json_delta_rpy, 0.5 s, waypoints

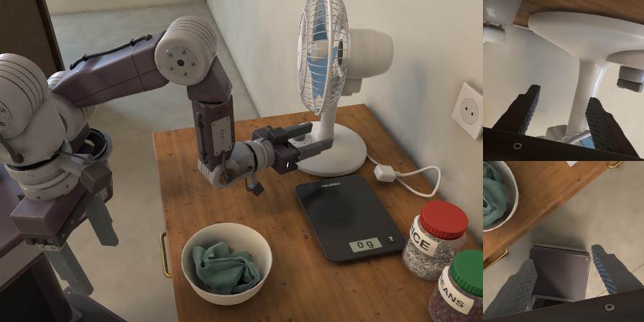R 360 -27 213, 13 5 -99, 35 -94 0, 71. L 444 540 94, 42 90 -11, -91 42 1, 59. Camera 729 -243 711, -40 65 -65, 85 53 0

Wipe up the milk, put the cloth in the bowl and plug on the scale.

{"right": {"position": {"x": 0.1, "y": -0.2, "z": 0.1}}, "left": {"position": {"x": 87.0, "y": -20.8, "z": -17.1}, "rotation": {"roll": -13.9, "pitch": 6.1, "yaw": -14.0}, "grip": 0.57}}
